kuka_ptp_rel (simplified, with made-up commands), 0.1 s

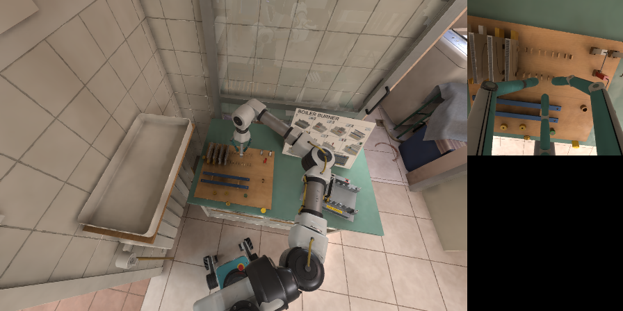R joints 98 47 -82 77 -92 98 -8, 635 -262 127, -2 0 -100, -79 -61 1, 28, tips 0 -20 199, 18 10 200, -18 10 200. Torso joints 245. Base. Camera 160 -34 991, 47 -18 -87, -36 -93 0

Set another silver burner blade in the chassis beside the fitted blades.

PTP_REL {A1 -0.13, A2 -2.91, A3 -0.17, A4 -3.42, A5 -0.30, A6 -0.39, A7 -4.95}
